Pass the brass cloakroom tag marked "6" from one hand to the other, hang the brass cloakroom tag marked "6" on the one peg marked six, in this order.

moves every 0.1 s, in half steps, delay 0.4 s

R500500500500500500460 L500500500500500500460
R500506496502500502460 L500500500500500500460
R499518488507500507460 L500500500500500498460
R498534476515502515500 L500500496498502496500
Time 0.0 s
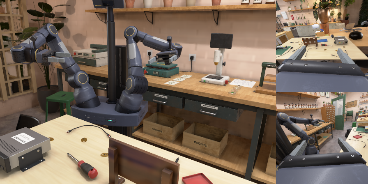C517 R411544530600507505504507400110e363517601 L527549535450515415417517552110e491520623

R497550464522504520500 L499502494497504494460
R498562460524504524460 L499502492497504492460
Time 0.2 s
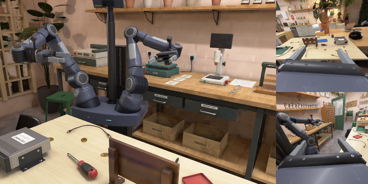C517 R411544530600507505504507400110e363517601 L527549535450515415417517552110e491520623

R498564460522504526460 L499502490497506490500
R498566458523506528471 L499504488497506490500
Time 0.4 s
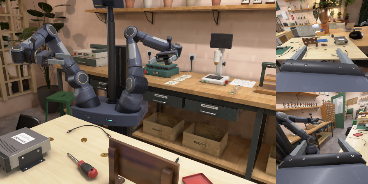C517 R411547528599511505504511401103e362518600 L527549535450515415417518552097e491520623

R498566460523506530500 L499504488495506488500
R497566464521506530500 L499504490495506488500
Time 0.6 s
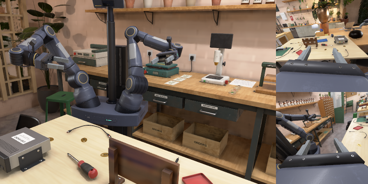C517 R411553524598518505502520402075e360519596 L527549534449515416418521554069e492520623

R497564466519506530500 L499504490495506488500
R497564466519506530500 L499502488495506488500
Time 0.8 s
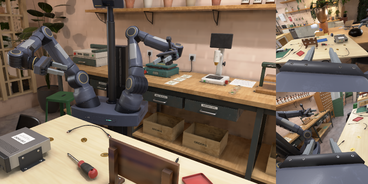C517 R410560519596527506498529404046e359521591 L527549533447516417420525555050e494520623

R497562466517508531500 L499502488497506490500
R495562466515508533500 L497504488497506490500
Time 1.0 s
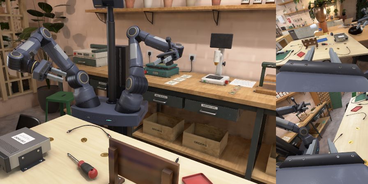C517 R410568514592538507492537407038e358522586 L526550531446517418423529556050e495519622

R495560466513508533500 L497504490495506488500
R493558469511508533500 L497504490495506488500
